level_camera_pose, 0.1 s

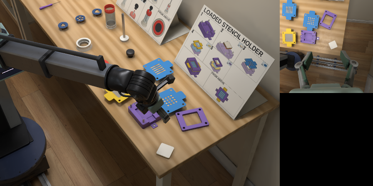R 33 1068 871, 22 92 31, 68 9 -73, 81. Base. Camera 2088, -2 74 67, 100 2 0
R508767468522592531568509427081 B500500500

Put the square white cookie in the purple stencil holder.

R510776464526586545577510437080
